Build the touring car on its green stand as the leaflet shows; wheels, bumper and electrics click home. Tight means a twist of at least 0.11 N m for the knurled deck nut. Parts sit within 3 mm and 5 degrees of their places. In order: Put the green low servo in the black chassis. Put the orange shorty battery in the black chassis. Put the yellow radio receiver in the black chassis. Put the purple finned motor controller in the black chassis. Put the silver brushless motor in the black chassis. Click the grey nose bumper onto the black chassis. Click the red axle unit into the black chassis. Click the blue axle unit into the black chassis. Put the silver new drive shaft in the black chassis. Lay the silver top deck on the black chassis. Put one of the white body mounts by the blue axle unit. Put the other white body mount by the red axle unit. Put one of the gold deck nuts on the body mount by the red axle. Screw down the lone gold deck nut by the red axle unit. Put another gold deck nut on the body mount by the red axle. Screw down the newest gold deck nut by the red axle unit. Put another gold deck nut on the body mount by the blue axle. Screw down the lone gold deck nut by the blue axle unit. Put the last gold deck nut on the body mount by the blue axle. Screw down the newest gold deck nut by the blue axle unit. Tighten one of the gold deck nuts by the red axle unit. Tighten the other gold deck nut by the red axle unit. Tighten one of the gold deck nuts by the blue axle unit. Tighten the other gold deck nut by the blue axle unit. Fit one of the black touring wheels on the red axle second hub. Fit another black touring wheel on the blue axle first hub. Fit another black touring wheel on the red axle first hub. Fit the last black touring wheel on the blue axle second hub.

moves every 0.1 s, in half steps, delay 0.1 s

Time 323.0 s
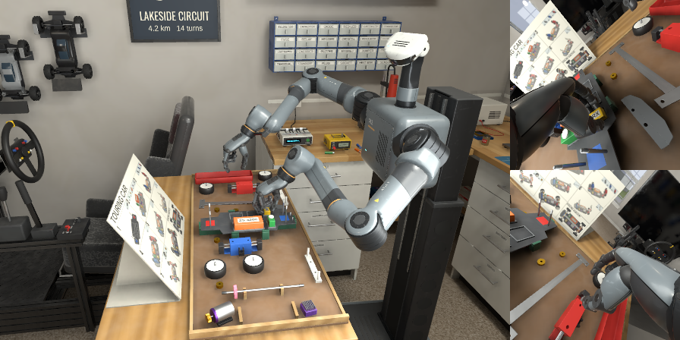C524 R478653584500600500406500467029t517515623i526577624m506544575r487541567e559583660 L508671536499600498599501513018t516471623i525436624m506437624r486458557e571641459

Lt500502500i500498500m500498500
Lt500502500i500498500m500498500
hold
Lm500498500r500501501
L500494500i500499500m500498500r500501505
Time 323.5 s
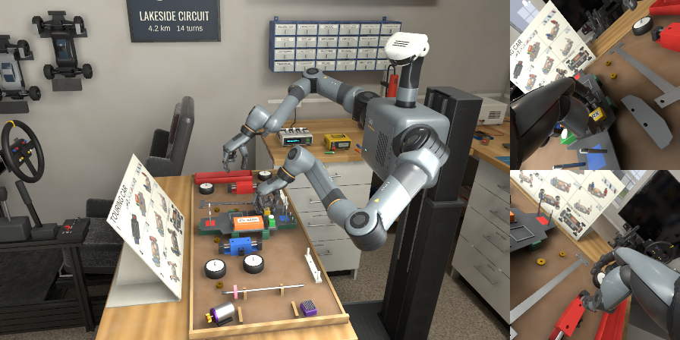C524 R478653584500600500406500467029t517515623i526577624m506544575r487541567e559583660 L509671536499600498599501513023t516474623i525434624m506434624r486458557e571642459

L502480500i500498500r500502506
L502472500r500502506
L500478500t500501500r500501505
Lr500500504
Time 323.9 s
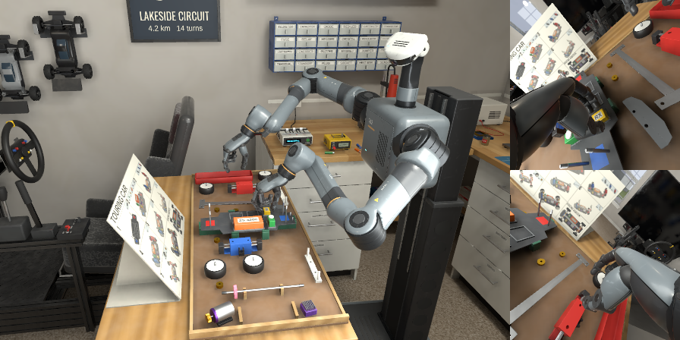C524 R478653584500600500406500467029t517515623i526577624m506544575r487541567e559583660 L509668536499600498599501513025t516474623i525432624m506432624r487460563e571641459

L500498500
Lt500499500m500501500
Lt500495500i500504500m500504500
hold
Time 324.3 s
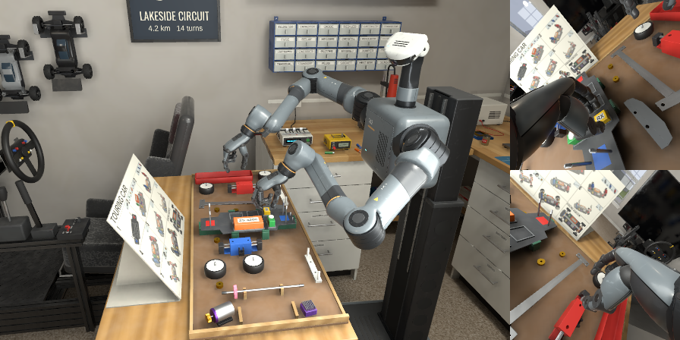C524 R478653584500600500406500467029t517515623i526577624m506544575r487541567e559583660 L509667536499600498599501513026t516474623i525432624m506432624r487460566e570641459

Lm500504500
Lt500497500i500504500m500504500
Lt500497500i500504500m500504500
Lt500497500i500504500m500504500
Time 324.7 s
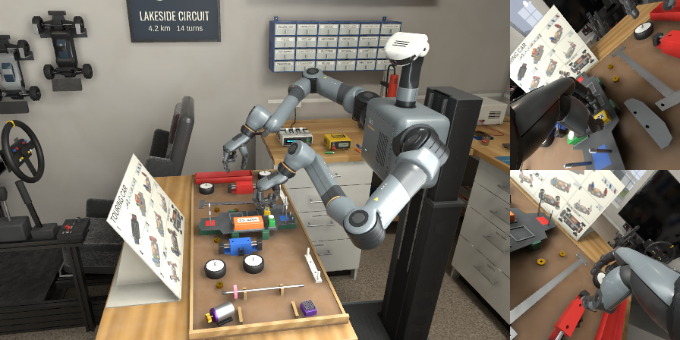C524 R478653584500600500406500467029t517515623i526577624m506544575r487541567e559583660 L509667536499600498599501513016t516469623i525437624m506438624r487460566e570641459

Lt500496500i500504500m500504500
Li500504500m500504500
Lt500496500i500504500
Lt501498500i500501500m500501500
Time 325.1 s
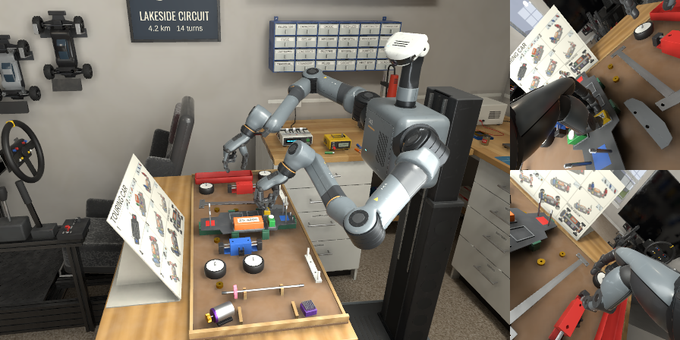C524 R478653584500600500406500467029t517515623i526577624m506544575r487541567e559583660 L509667536499600498599501513007t516465623i525442624m506442624r487460566e570641459

Lt501500500
Lt500498500i500501500m500501500
L502504500t501491497i500505498m500504498r500500498
L502510500t499500500i500501500m500500501r500500501
L500514500t500501501m500499501r500500501
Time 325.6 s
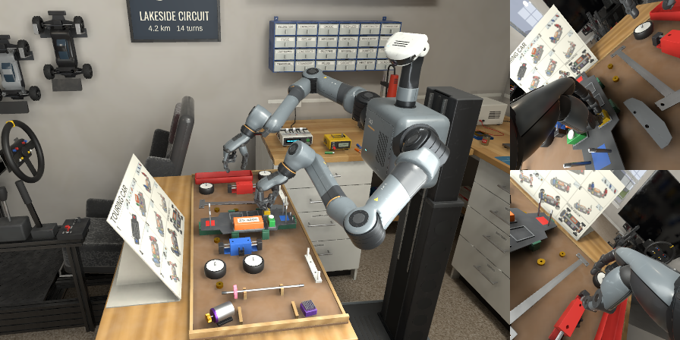C524 R478653584500600500406500467029t517515623i526577624m506544575r487541567e559583660 L509667536499600498599501513000t517460622i524445624m506445623r487460566e570641459

L500516500m500498501r500500501
L500522498t500501501m500501500
L500526498t501495498i500502499m500503498r500500497
L500528498t501495498i500503499
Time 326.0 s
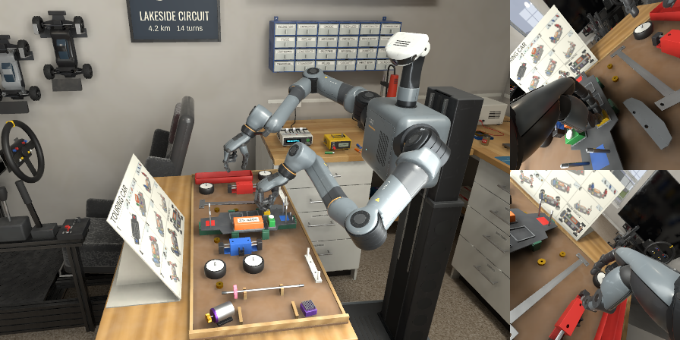C524 R479653584499600500406499467029t517515623i526577624m506544575r487541567e559583660 L509668536498600499599502513000t517459623i524445624m506445624r487460567e571641459

Lt500497499i500502499m500501499r500500497
Lr500500497
Lt501495498i500503499m500501500r500500497
L498526498t501494499i500503500r500500497
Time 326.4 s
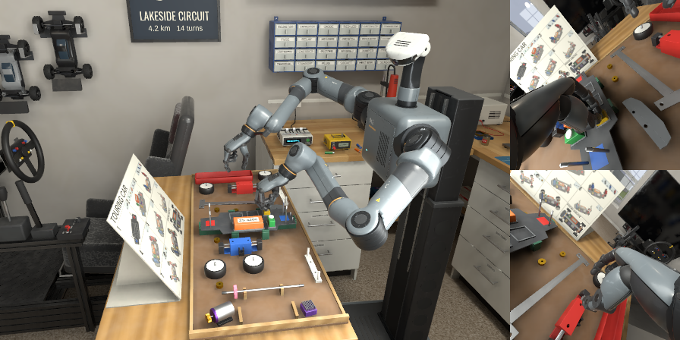C524 R479653584499600500406499467029t517515623i526577624m506544575r487541567e559583660 L509668536498600499599503513000t516458622i524445623m506447623r487460563e571641459

L498516498t501494498r500500497
L499502496
L502480490498502498500t501498499m500499500r500499497
L504454480498506498500t500506502i500497501m500496502r500500503
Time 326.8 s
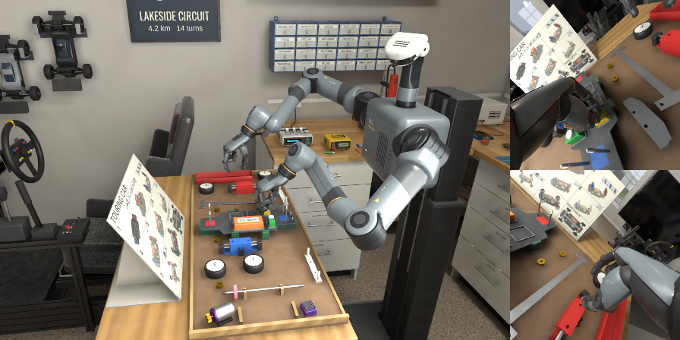C524 R478653584500600500406500467029t517515623i526577624m506544575r487541567e559583660 L509668536499600498599501513000t517457622i524446624m506447623r487460559e571641459

L511450453500516500500r500500507e518468451
L518466432500522500500r500501508e543468429
L512486451500514500500i500499500r500500505
hold
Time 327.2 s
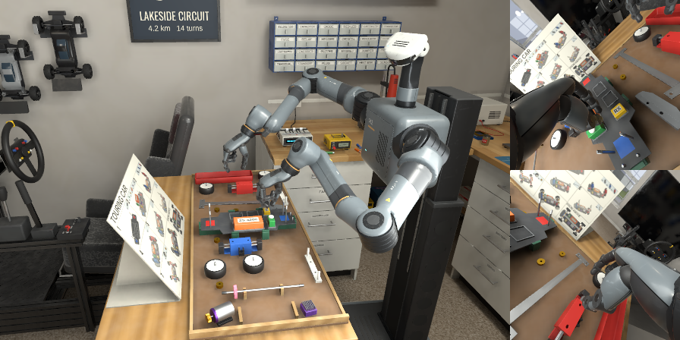C524 R478653583500600500406500467029t517515623i526577624m506544575r487541567e559583660 L511659525499600499600501501002t517462624i524443625m506444625r487460566e577636448

hold
L499500504
hold
hold
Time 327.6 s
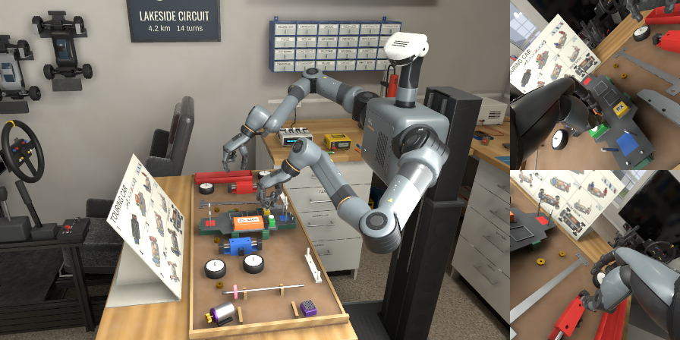C524 R478653584500600500406500467029t517515623i526577624m506544575r487541567e559583660 L511659525499600498600501501003t517463624i524443625m506444625r487460567e577636448

L506498479500506500500
L508498459500514500500
L510500449500518500500
L510498449502518500500
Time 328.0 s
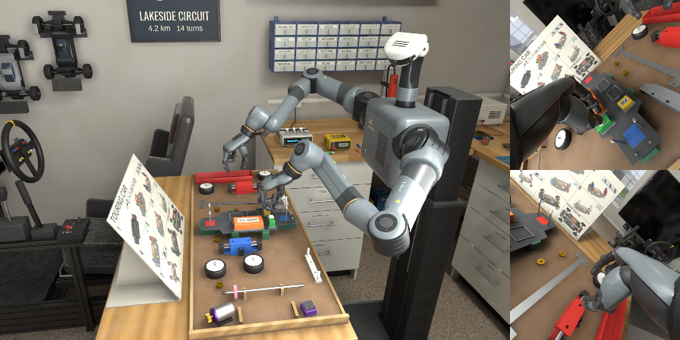C524 R478653584500600500406500467029t517515623i526577624m506544575r487541567e559583660 L512659520499600498600501495003t517463624i524443625m506444625r487460567e581635444

L512498449502516500500
L511498445500518500500
L517502418500526500500e585440444
L525506389500536498500e615406434
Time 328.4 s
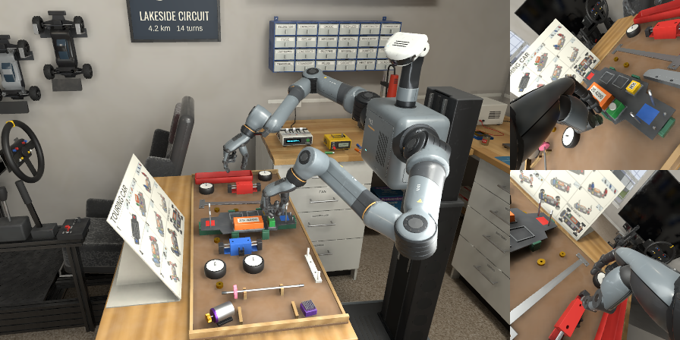C524 R478653584500600500406500467029t517515623i526577624m506544575r487541567e559583660 L515659508499600499598501480003t517463624i524443625m506444625r487460567e593629434

L530510373500540498500e619380446
L530510373500542500500
L529512377500540500500
L525514378500540500500e554390505
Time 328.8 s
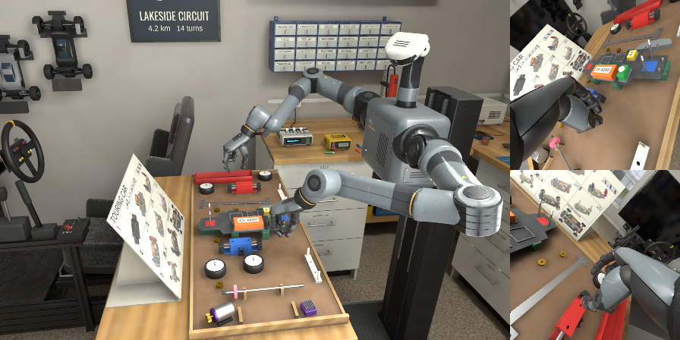C524 R478653583500600500406500467029t517515623i526577624m506544575r487541567e559583660 L521661481499600499588500452003t517463624i524443625m506444625r487460567e616605423

L523516378500540500500e535450507
L525518375500540498500e531516500
L528520371500540498500e526558495
L532524374502540498500e511568494
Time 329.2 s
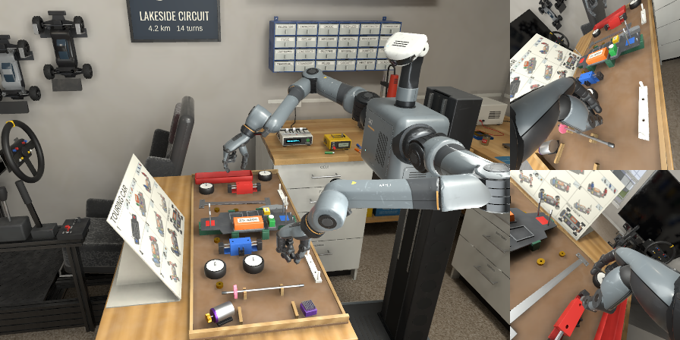C524 R478653584500600500406500467029t517515623i526577624m506544575r487541567e559583660 L526665455499600499570500429003t517463624i524443625m506443625r487460567e626593424

L528528389500538498500e496560499
L523530407501532496500e486550499
L515528438499522496500
L509526467498512498500
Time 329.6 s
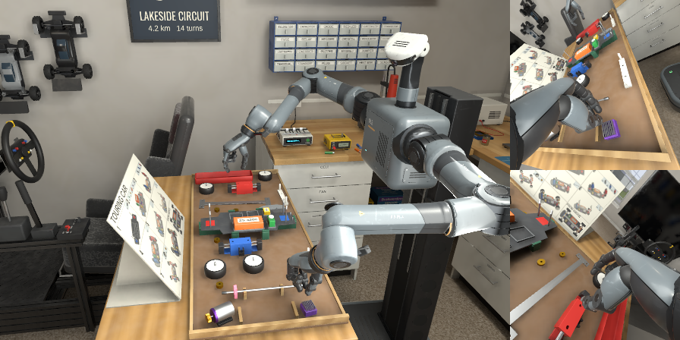C524 R478653584500600500406500467029t517515623i526577624m506544575r487541567e559583660 L531670432499600500551501414003t517463624i524443625m506443625r487460567e627605423

L504516489498506498500
hold
hold
L500500500
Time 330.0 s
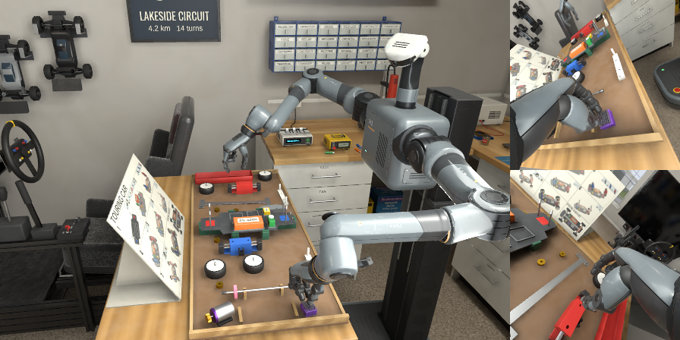C524 R478653584500600500406500467029t517515623i526577624m506544575r487541567e560583660 L532673429500600500547500412003t517463624i524443625m506443625r487460567e625608424

hold
Lt500505501i501494502m500502498
Lt500519503i502479504m500511487
Lt500532502i503468502m500516468
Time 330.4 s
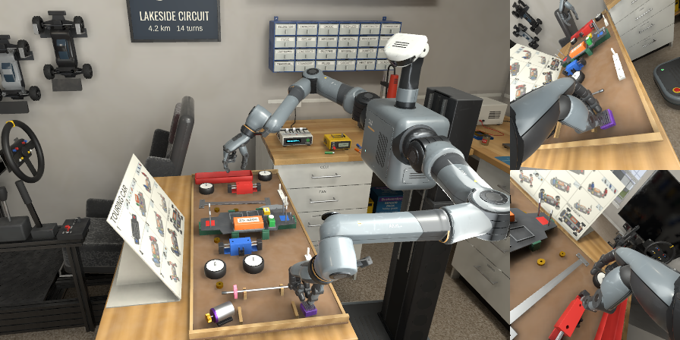C524 R478653584500600500406500467029t517515623i526577624m506544575r487541567e560583660 L532673429500600499547499412006t517465624i525440626m506445623r487460567e625608424

Lt500543498i503464499m500511458
Lt500534496i503470496m500503466
Lm500498483
hold
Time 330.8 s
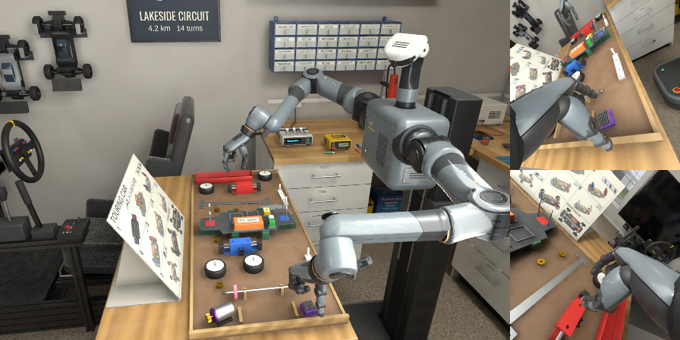C524 R478653584500600500406500467029t517515623i526577624m506544575r487541567e560583660 L532673429500600499547499412062t517508624i528400625m506458579r487460567e625608424

Lt500503499m500498497
hold
Lm500499498
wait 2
L500502500t500491502i499508502
L500504500t501485502i499514502
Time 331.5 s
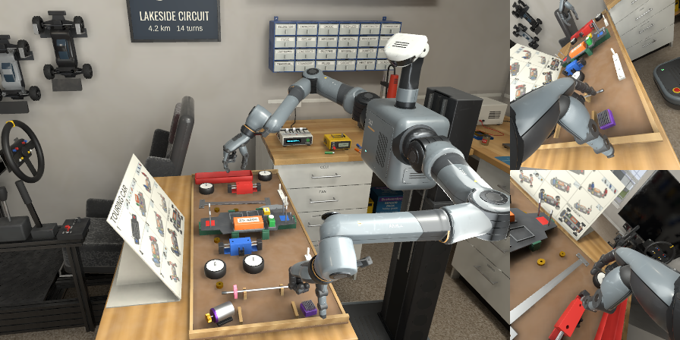C524 R478653584500600500406500467029t517515623i526577624m506544575r487541567e560583660 L532673429500600499547499412070t516512622i529395624m506456575r487460567e625608424

L500506500t500483501i498515501
L500506500500498500500t500488500i499511500
L500504500t500490499i499509499
L500504500t500488500i499511500
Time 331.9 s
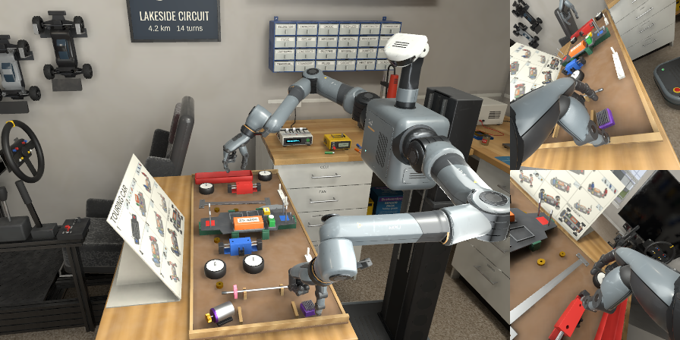C524 R478653584500600500406500467029t517515623i526577624m506544575r487541567e560583660 L532674429501600499548499412044t517494624i527412625m506456575r487460567e625609424

L500504500t500492500i499511500
L500504500i500506500
L500504500i500505500
L500506502500498502500t500499500i500504500
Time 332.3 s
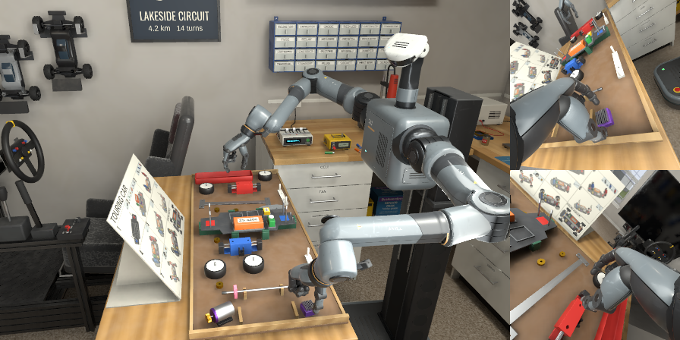C524 R478653584500600500406500467029t517515623i526577624m506544575r487541567e560583660 L532676429501600499548499412029t517485624i526423625m506456575r487460567e625610424

Lt500498500
L500504500t500496500
L500504500t500498500i500503500
L500506500t500494500i499507499m500500498r500500498
